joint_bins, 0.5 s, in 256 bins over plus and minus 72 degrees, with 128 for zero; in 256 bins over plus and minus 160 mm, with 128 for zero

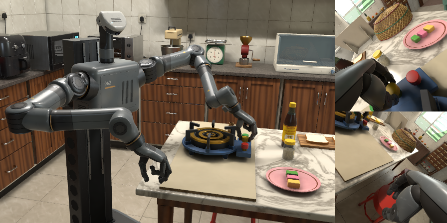R joints 32 78 -31 116 85 -56 -4, 564 -250 123, 0 0 -100, 71 70 0, 30, tips 17 23 123, 26 70 125, 6 70 124, -13 40 66. L joints 83 93 -107 120 47 -52 93, 574 372 88, 0 -1 -100, -89 -46 1, 21, tips 16 -28 123, 25 -66 125, 6 -65 124, -14 -43 56. Torso joints 559. Base. Camera 1270 -1042 681, -61 74 -29, 77 64 2

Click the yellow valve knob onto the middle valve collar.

128 128 128 128 128 128 128 82 128 128 128 128 128 128 128 128 128 128 128 128 125 126 127 126 125 130 131 18 128 128 128 128 128 128 128 128 128 128 128 128 128 128 128 128
